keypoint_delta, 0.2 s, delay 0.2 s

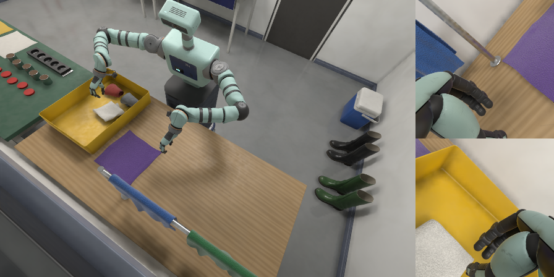R -541 880 800, 0 100 1, -63 1 -77, 16, tips 12 25 104, 18 54 106, 3 54 106. L -119 870 469, 1 100 0, 59 0 81, 31, tips 13 -17 104, 18 -61 105, 3 -61 105. Base. Camera 1832, 8 85 52, 100 -10 0

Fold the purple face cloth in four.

R527501435501500505494499493t500496500i499502500m501503499 L455509492502501505498501497t500500500i500500500m500500500 B500500500
